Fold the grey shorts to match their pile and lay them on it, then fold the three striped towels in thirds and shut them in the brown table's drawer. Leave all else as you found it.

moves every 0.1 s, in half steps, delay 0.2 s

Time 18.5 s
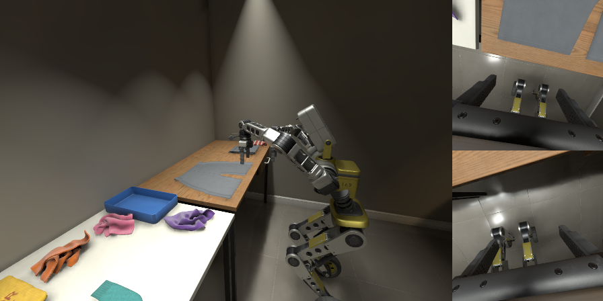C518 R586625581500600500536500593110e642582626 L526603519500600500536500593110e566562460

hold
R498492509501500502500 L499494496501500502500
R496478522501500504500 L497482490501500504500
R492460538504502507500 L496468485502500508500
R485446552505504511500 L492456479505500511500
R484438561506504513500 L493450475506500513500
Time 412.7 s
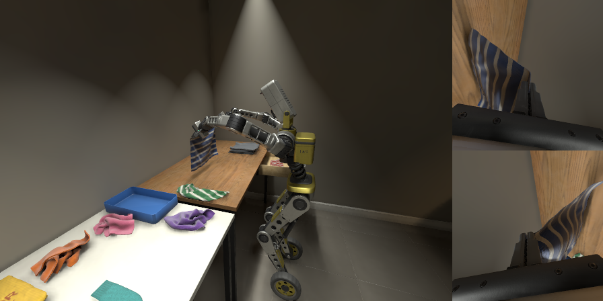C518 R470572658416554494554582480002e586561665 L438576570439554559446418519002e511541478

R457532516503500512500 L456540514505498511500
R477540508 L477548508
R501548502 L498552501501500502500
R523544494499500496500 L521544492499500496500
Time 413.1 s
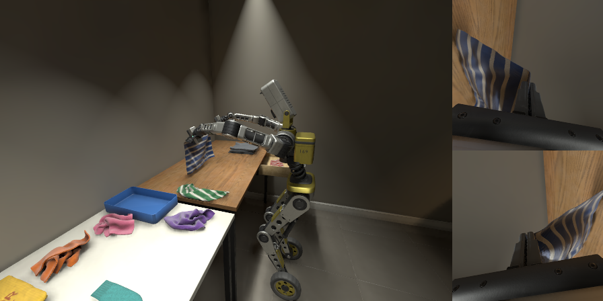C518 R458579662412546495546587483002e578566662 L427585574435546560453413516002e506549484

R538534487497500490500 L537534485495500491500
R553520481494500487500e538486518 L553522481494500487500e509502464
R563512479494500485500 L563512479493500483500e511502458
R564510478495500483500 L564508478495500483500e514494461
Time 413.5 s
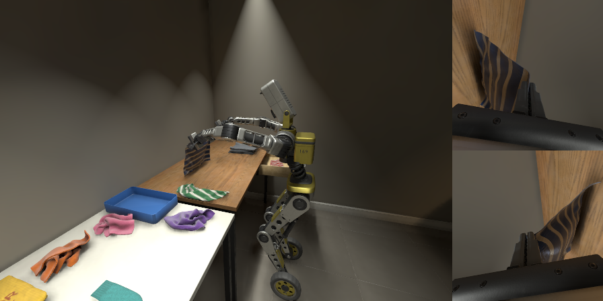C518 R463589661413549495549585482002e584568666 L432595573436550559450415518002e505552480

R561512479496500485500 L561510479496500485500e514488469
R557524480494500487500 L553524481495500489500
R551532482495498489500 L547530483495500491500
R540532487498498492500 L536530488497500490500
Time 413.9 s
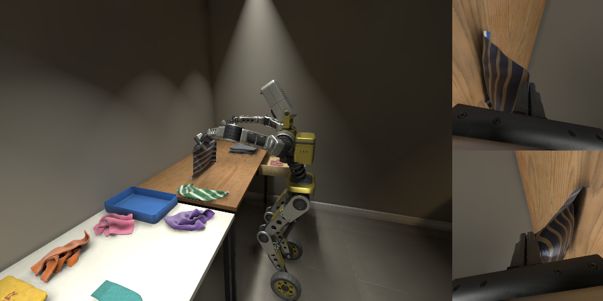C518 R475591656418557493557579479002e592566668 L444597568442558557442421520002e507551474

R526526491498500494500 L523524492
R513516494 L512516497499500496500
L504506499
hold
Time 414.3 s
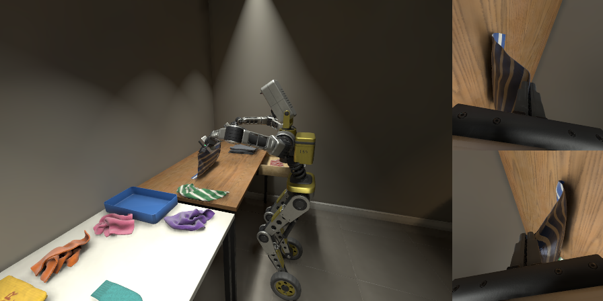C518 R485598653422562491562575477002e598568671 L452603565445562556437425522002e508553469

R500498500
hold
hold
hold
